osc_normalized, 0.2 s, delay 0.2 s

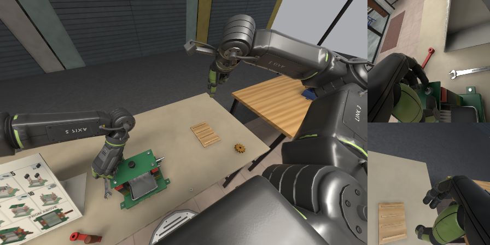R 414 -335 1156, 1 1 -100, 82 -57 1, 38, tips 15 21 124, 23 74 125, 6 73 125, -10 40 66, -21 39 59. L 385 108 956, 0 0 -100, 42 -91 0, 11, tips 17 -28 107, 17 -66 108, 6 -44 74, -10 -40 66, -21 -39 59. Base. Head -28 47. Camera 93 -40 1423, 60 -32 -73, -47 -88 0

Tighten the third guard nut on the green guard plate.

[0.000, 0.000, 0.000, 0.000, 0.000, 0.000, 0.21, 0.000, 0.000, 0.000, 0.000, 0.000, 0.000, 0.000, 0.000, 0.000, 0.000, 0.000, 0.000, 0.000, 0.000, 0.000, 0.005, -0.008, 0.002, -0.004, -0.001, 0.712, 0.76, 0.000, 0.000, 0.000, 0.000, 0.000, 0.000, 0.000, 0.000, 0.000, 0.000, 0.000, 0.000, 0.000, 0.000, 0.000, 0.000, 0.000, 0.000, 0.000, 0.000]
